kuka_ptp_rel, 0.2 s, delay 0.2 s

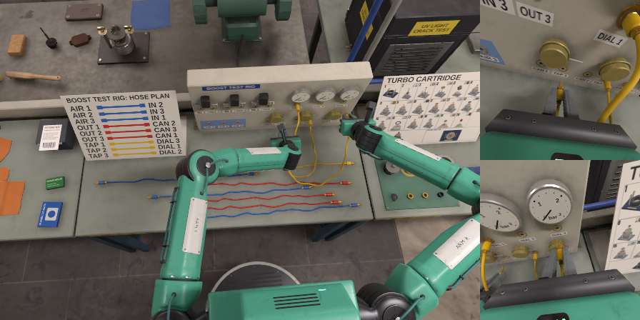R joints 104 60 -119 106 -137 45 -107, 714 -365 210, 76 -2 -65, -3 -100 0, 13. L joints 92 -7 -125 73 -136 55 -67, 720 -137 87, 75 -8 -66, -2 -100 9, 13. Torso joints 739. Base. Camera 152 86 1270, 37 -3 -93, -8 -100 0

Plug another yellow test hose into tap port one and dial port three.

R: PTP_REL {A1 0.01, A2 -0.04, A3 0.03, A4 -0.11, A5 0.08, A6 -0.04, A7 -0.08}
R: GRIP(0.0)
L: PTP_REL {A1 -0.03, A2 -0.04, A3 -0.01, A4 -0.12, A5 0.01, A6 -0.04, A7 -0.05}
L: GRIP(0.0)
